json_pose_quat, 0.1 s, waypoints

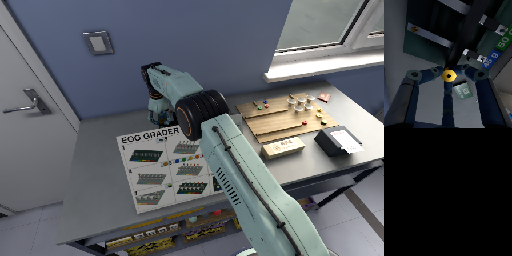R 671 172 79, 0 0 -100, -98 22 0, 23, tips 0 -18 146, 18 10 146, -17 10 146. Base. Head -15 48. Camera 45 190 704, 65 -17 -74, -26 -97 0
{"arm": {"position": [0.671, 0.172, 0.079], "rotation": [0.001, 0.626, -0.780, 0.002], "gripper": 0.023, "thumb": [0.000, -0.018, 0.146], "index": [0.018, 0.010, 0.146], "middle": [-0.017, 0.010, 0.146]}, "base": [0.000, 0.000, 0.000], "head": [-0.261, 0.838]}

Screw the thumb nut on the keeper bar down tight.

{"arm": {"position": [0.671, 0.172, 0.080], "rotation": [0.002, 0.330, -0.944, 0.001], "gripper": 0.009, "thumb": [0.000, -0.003, 0.138], "index": [-0.003, -0.001, 0.134], "middle": [0.002, -0.001, 0.135]}, "base": [0.000, 0.001, 0.000], "head": [-0.265, 0.827]}
